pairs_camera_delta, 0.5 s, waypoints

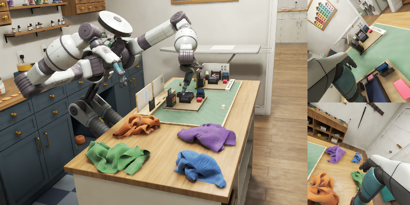R -185 -101 1407, 8 94 34, 68 20 -71, 119, tips 21 -14 152, 30 130 154, 6 130 155. L 206 -100 1915, -16 89 42, -30 36 -88, 85, tips 22 14 152, 22 -130 152, 9 -54 92. Base. Camera 670, -7 -94 -34

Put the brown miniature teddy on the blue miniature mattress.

R: position x=+0 y=+0 z=+0 rotation rx=+0.2 ry=-0.7 rz=-0.3 thumb thumb_x=+0 thumb_y=+0 thumb_z=+0 | L: position x=+17 y=-31 z=+72 grip=-32 thumb thumb_x=-1 thumb_y=-22 thumb_z=+1 index index_x=-1 index_y=+24 index_z=+2 middle middle_x=+0 middle_y=+0 middle_z=+0 | base forward=+0 left=-1 turn_left=+0.0
